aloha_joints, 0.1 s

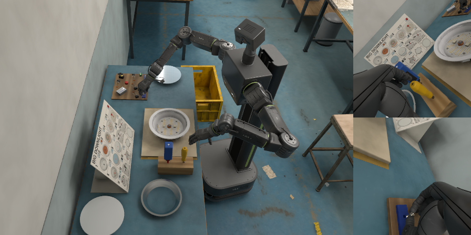R joints 90 58 -121 91 62 -20 21, 582 -309 12, 14 -12 -98, 86 51 6, 1, tips 14 28 90, 15 47 92, 5 37 59, -9 34 53, -18 33 48. L joints 133 94 -118 126 91 -67 9, 419 332 238, 0 0 -100, -91 42 0, 81, tips 13 10 103, 18 -89 104, 3 -90 105, -11 -90 102, -24 -88 86. Torso joints 700. Base. Camera 847 1167 1410, -22 -64 -74, -96 28 5
[2.324, 1.636, -2.057, 2.203, 1.591, -1.170, 0.164, 1.00, 0.013, 0.010, 0.103, 0.018, -0.089, 0.104, 0.003, -0.090, 0.105, -0.011, -0.090, 0.102, -0.024, -0.088, 0.086, 1.566, 1.021, -2.107, 1.586, 1.076, -0.351, 0.374, 0.01, 0.014, 0.028, 0.090, 0.015, 0.047, 0.092, 0.005, 0.037, 0.059, -0.009, 0.034, 0.053, -0.018, 0.033, 0.048, 0.700, 0.000, 0.000, 0.000]

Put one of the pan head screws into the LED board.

[2.324, 1.637, -2.057, 2.203, 1.591, -1.170, 0.164, 1.00, 0.013, 0.010, 0.103, 0.018, -0.089, 0.104, 0.003, -0.090, 0.105, -0.011, -0.090, 0.102, -0.024, -0.088, 0.086, 1.560, 1.020, -2.085, 1.613, 1.030, -0.380, 0.421, 0.00, 0.014, 0.030, 0.089, 0.015, 0.045, 0.091, 0.005, 0.037, 0.060, -0.009, 0.035, 0.053, -0.018, 0.033, 0.047, 0.700, 0.000, 0.000, 0.000]
